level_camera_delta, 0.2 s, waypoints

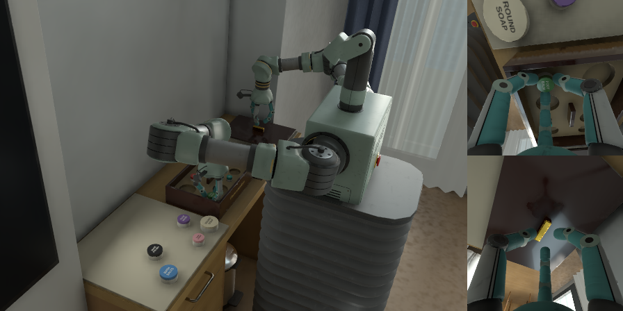R 156 914 1777, 0 100 0, 42 0 91, 32, tips 0 -24 147, 21 12 146, -20 12 147. L -25 920 1248, -2 100 3, -100 -2 2, 27, tips 0 22 146, 18 -10 146, -19 -10 146. Base. Camera 985, 3 52 85, 100 -5 0

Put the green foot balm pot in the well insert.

R500500500500500500501t500500501i501501500m500500499 L500490498500499500502t500501499i501499499m499499500 B500500500
